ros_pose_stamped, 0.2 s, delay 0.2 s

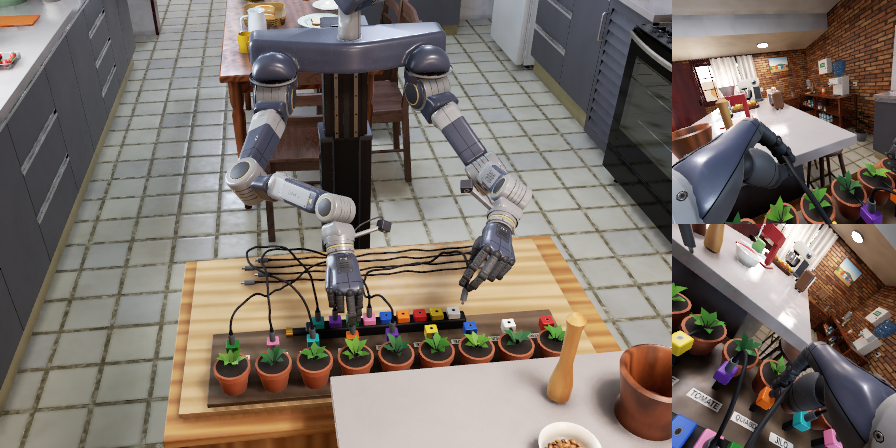R 740 -69 142, 23 2 -97, 97 2 23, 0, tips 14 37 125, 23 45 124, 6 54 127, -10 42 57, -22 41 52. L 773 157 247, 37 -57 -73, -89 3 -46, 0, tips 15 -39 124, 23 -48 125, 6 -56 126, -10 -43 58, -22 -41 52. Base. Camera 1816 -194 1125, -82 7 -56, 9 100 -2
right_pose: {position: {x: 0.7398, y: -0.0690, z: 0.1420}, orientation: {x: 0.694, y: 0.710, z: 0.090, w: 0.075}}
right_gripper: {position: 0.0000}
right_thumb: {thumb_x: 0.0144, thumb_y: 0.0374, thumb_z: 0.1249}
right_index: {index_x: 0.0227, index_y: 0.0445, index_z: 0.1236}
right_middle: {middle_x: 0.0063, middle_y: 0.0536, middle_z: 0.1266}
right_ring: {ring_x: -0.0103, ring_y: 0.0424, ring_z: 0.0572}
right_little: {little_x: -0.0218, little_y: 0.0412, little_z: 0.0517}
left_pose: {position: {x: 0.7730, y: 0.1565, z: 0.2470}, orientation: {x: 0.596, y: -0.715, z: 0.362, w: 0.044}}
left_gripper: {position: 0.0000}
left_thumb: {thumb_x: 0.0149, thumb_y: -0.0389, thumb_z: 0.1243}
left_index: {index_x: 0.0231, index_y: -0.0483, index_z: 0.1247}
left_middle: {middle_x: 0.0060, middle_y: -0.0556, middle_z: 0.1258}
left_ring: {ring_x: -0.0099, ring_y: -0.0426, ring_z: 0.0577}
left_little: {little_x: -0.0218, little_y: -0.0414, little_z: 0.0522}
base: {forward: 0.0000, left: 0.0000, turn_left: 0.000}

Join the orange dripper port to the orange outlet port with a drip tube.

right_pose: {position: {x: 0.7407, y: -0.0715, z: 0.1216}, orientation: {x: 0.695, y: 0.710, z: 0.086, w: 0.073}}
right_thumb: {thumb_x: 0.0165, thumb_y: 0.0505, thumb_z: 0.1211}
right_index: {index_x: 0.0219, index_y: 0.0417, index_z: 0.1228}
right_middle: {middle_x: 0.0058, middle_y: 0.0461, middle_z: 0.1232}
right_ring: {ring_x: -0.0104, ring_y: 0.0430, ring_z: 0.0567}
right_little: {little_x: -0.0217, little_y: 0.0422, little_z: 0.0509}
left_pose: {position: {x: 0.7736, y: 0.1564, z: 0.2465}, orientation: {x: 0.597, y: -0.715, z: 0.361, w: 0.044}}
left_thumb: {thumb_x: 0.0153, thumb_y: -0.0464, thumb_z: 0.1217}
left_index: {index_x: 0.0226, index_y: -0.0464, index_z: 0.1240}
left_middle: {middle_x: 0.0063, middle_y: -0.0515, middle_z: 0.1238}
left_ring: {ring_x: -0.0101, ring_y: -0.0427, ring_z: 0.0575}
left_little: {little_x: -0.0215, little_y: -0.0415, little_z: 0.0525}
